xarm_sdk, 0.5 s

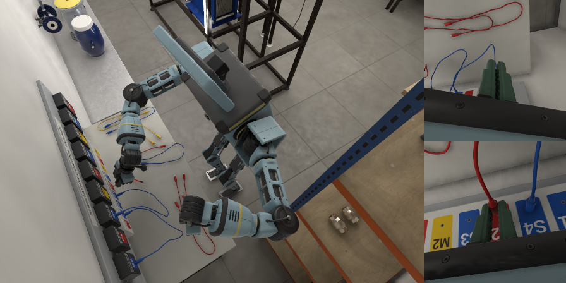R 643 -8 939, 58 -1 -82, 1 100 -1, 11. L 428 382 1139, 6 -4 -100, 43 91 -1, 3. Base. Camera 452 580 2128, -24 -41 -88, -86 51 -1
right.set_servo_cartesian([643.1, -8.3, 939.0, -179.6, 35.4, 179.6])
right.set_gripper_position(86)
left.set_servo_cartesian([428.1, 382.2, 1139.5, -179.7, 4.2, 154.9])
left.set_gripper_position(21)
base.move(0.0, 0.0, 0.0)

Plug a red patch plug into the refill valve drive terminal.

right.set_servo_cartesian([660.3, -8.5, 938.8, -179.7, 35.4, 179.6])
right.set_gripper_position(0)
left.set_servo_cartesian([428.2, 382.2, 1139.8, -179.7, 4.3, 154.9])
left.set_gripper_position(49)
base.move(-0.1, 0.0, 0.0)
